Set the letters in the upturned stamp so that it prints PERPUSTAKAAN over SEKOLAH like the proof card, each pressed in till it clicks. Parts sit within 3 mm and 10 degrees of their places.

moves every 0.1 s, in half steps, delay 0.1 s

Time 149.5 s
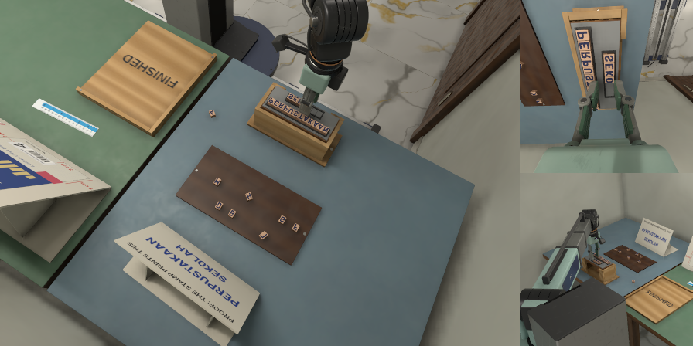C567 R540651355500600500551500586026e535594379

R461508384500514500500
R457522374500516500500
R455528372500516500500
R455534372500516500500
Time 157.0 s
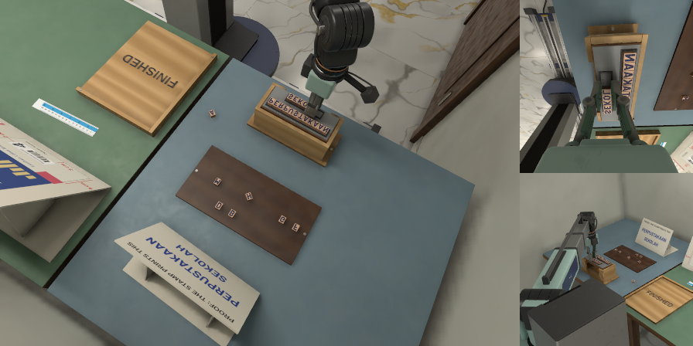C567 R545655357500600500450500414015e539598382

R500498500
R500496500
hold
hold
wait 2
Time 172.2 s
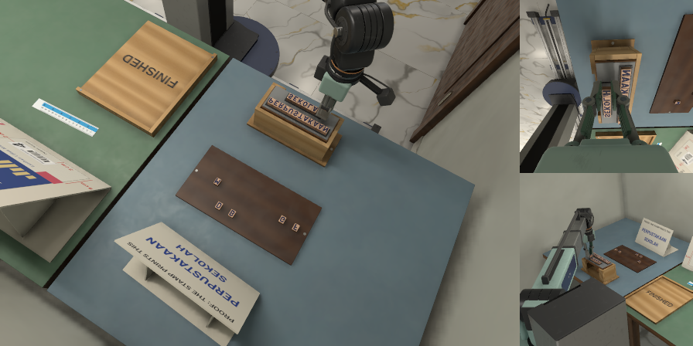C567 R550652354500600500451500413015e544595378

hold
R500504502
R500510502
R500516502
R498520502
R498522502
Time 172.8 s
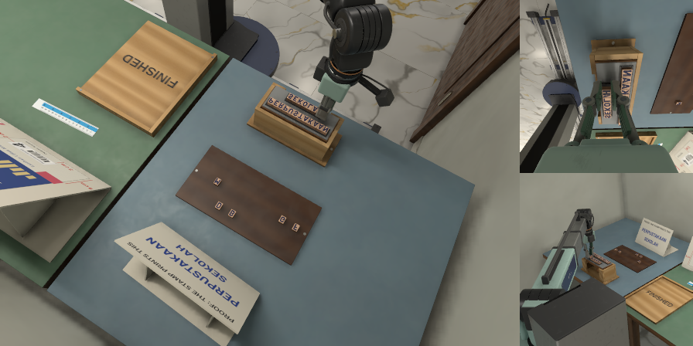C567 R550654354500600500451500413015e544597379

R498522500
R500518500
hold
R500508500
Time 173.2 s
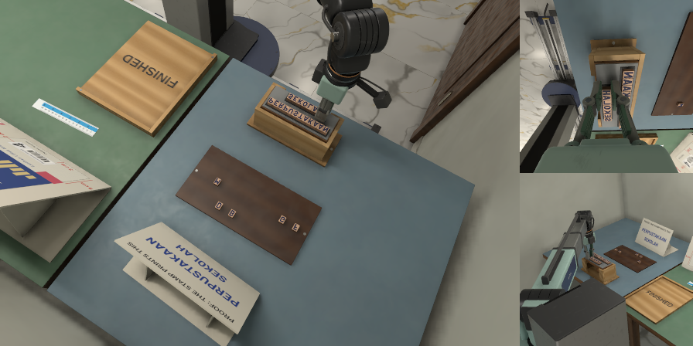C567 R550655354500600500451500413015e544598379

R500500500
R500498500
hold
hold
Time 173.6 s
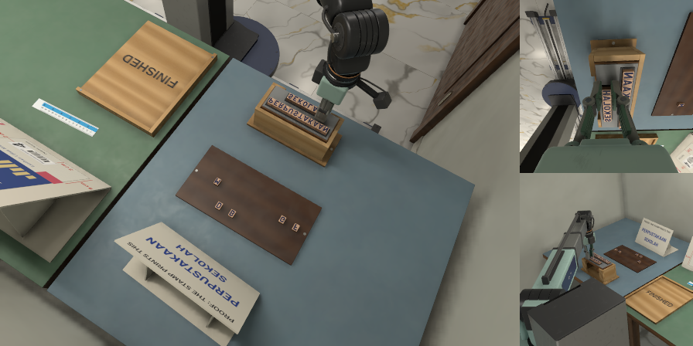C567 R550655354500600500451500413015e544598379

hold
hold
R500498500500502500510
R500500500500502500507
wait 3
R500502500
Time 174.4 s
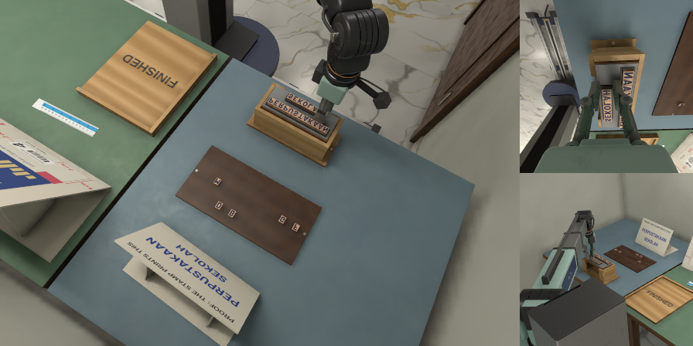C567 R550655354500600500450500413022e544597379

hold
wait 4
R500484500
R500466502500500500540
R497438504500500500540
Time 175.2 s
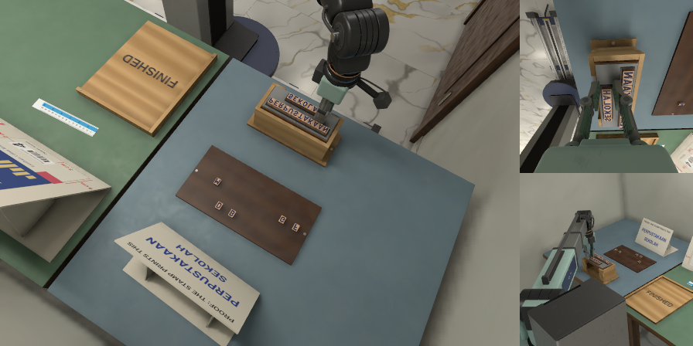C567 R550653354500600500450500413022e544596379

R496418509500500500540
R493400525500500500540
R489390543500500500540
R485394560500500500537
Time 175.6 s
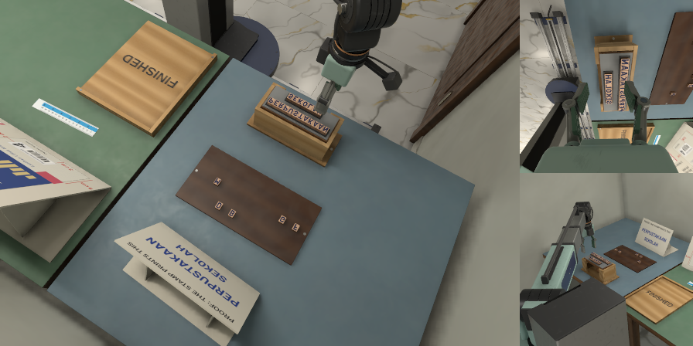C567 R549638358500600500450500413076e543583382

R481404572
R480424574
R482442568
R487462550
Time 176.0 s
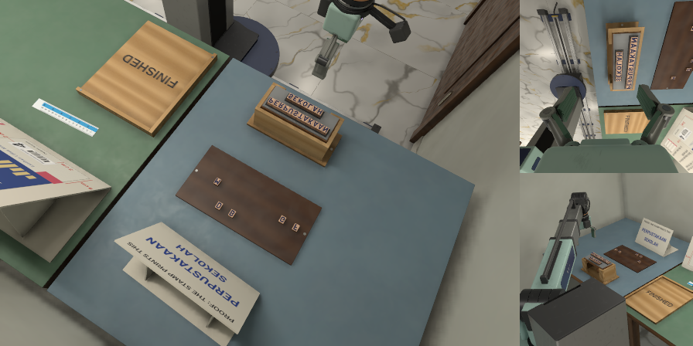C567 R546623369500600499450499413096e540571394

R491478533
R496490518
hold
hold
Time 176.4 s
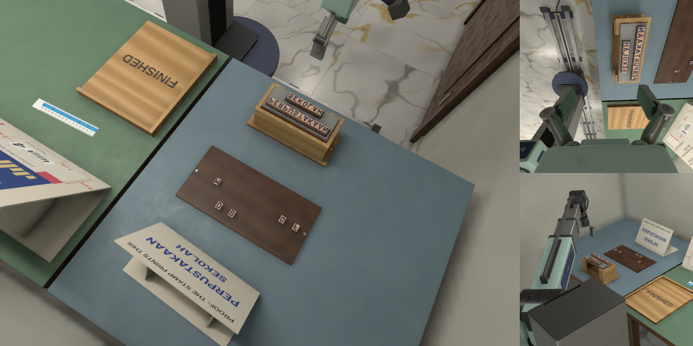C567 R545621374500600499450500413096e539568398

R500500500
hold
hold
hold
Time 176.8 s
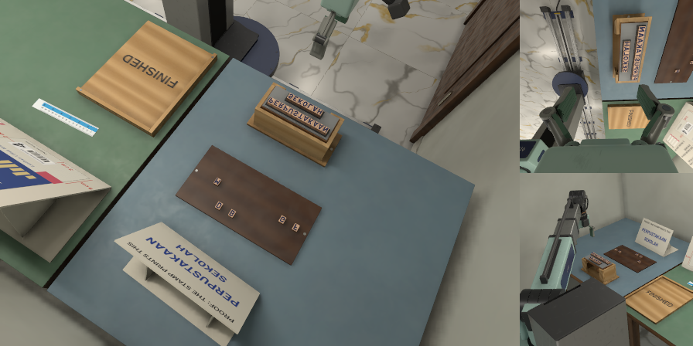C567 R545621374500600500450500413096e539568398

hold
hold
hold
hold
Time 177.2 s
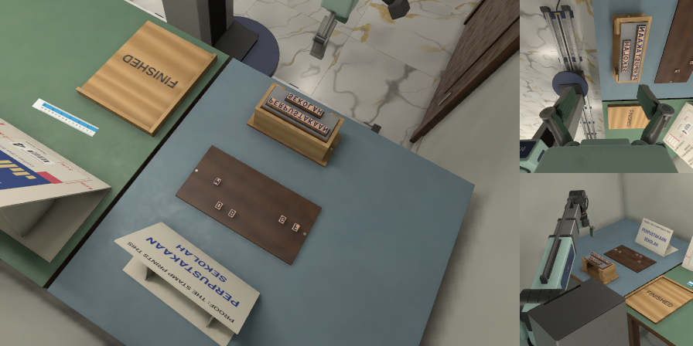C567 R545621374500600500450500413096e539568398

done
